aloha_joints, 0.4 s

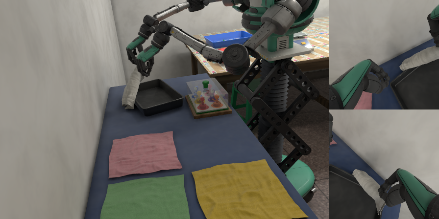R joints 87 42 -94 81 65 -47 38, 635 -170 199, 3 4 -100, 98 20 4, 0, tips 15 37 122, 23 43 123, 6 45 124, -10 43 56, -22 41 51. L joints 51 13 -45 88 16 -86 52, 589 31 203, 3 -9 -99, -99 -13 -2, 0, tips 16 -42 123, 24 -50 125, 6 -50 125, -10 -40 60, -21 -40 55. Torso joints 321. Base. Camera 592 1245 608, -5 -90 -44, -99 11 -11
[0.888, 0.231, -0.785, 1.538, 0.276, -1.496, 0.916, 0.00, 0.016, -0.042, 0.123, 0.024, -0.050, 0.125, 0.006, -0.050, 0.125, -0.010, -0.040, 0.060, -0.021, -0.040, 0.055, 1.525, 0.739, -1.638, 1.421, 1.141, -0.826, 0.666, 0.00, 0.015, 0.037, 0.122, 0.023, 0.043, 0.123, 0.006, 0.045, 0.124, -0.010, 0.043, 0.056, -0.022, 0.041, 0.051, 0.321, 0.000, 0.000, 0.000]

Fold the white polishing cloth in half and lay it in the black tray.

[0.890, 0.230, -0.786, 1.535, 0.275, -1.496, 0.916, 0.00, 0.015, -0.043, 0.123, 0.024, -0.049, 0.125, 0.006, -0.048, 0.124, -0.010, -0.041, 0.059, -0.021, -0.041, 0.054, 1.525, 0.739, -1.637, 1.420, 1.143, -0.825, 0.664, 0.00, 0.019, 0.063, 0.110, 0.018, 0.032, 0.117, 0.004, 0.033, 0.116, -0.010, 0.042, 0.056, -0.021, 0.041, 0.051, 0.321, 0.000, 0.000, 0.000]
